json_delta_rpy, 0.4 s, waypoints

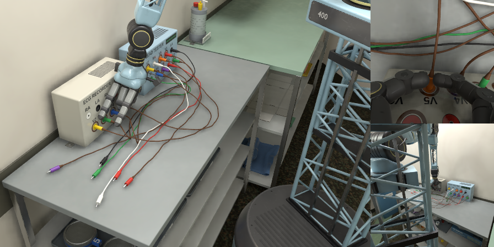R 651 -408 50, 20 -7 -98, 75 65 11, 4, tips 0 -17 158, 30 123 158, 0 11 159, -30 124 158. Base. Camera 1052 678 790, -42 -70 -57, -87 49 4

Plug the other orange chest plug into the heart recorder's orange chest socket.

{"arm": {"position": {"x": -0.6, "y": -0.1, "z": 4.4}, "rotation": {"roll": 0.9, "pitch": 0.6, "yaw": -0.8}, "grip": 0.05, "thumb": {"thumb_x": 0.0, "thumb_y": -1.5, "thumb_z": 0.2}, "index": {"index_x": 0.0, "index_y": 1.3, "index_z": -0.3}, "middle": {"middle_x": 0.0, "middle_y": 2.2, "middle_z": 0.3}, "ring": {"ring_x": 0.0, "ring_y": -3.9, "ring_z": 3.7}}, "base": {"forward": 0.2, "left": 0.0, "turn_left": 0.0}}
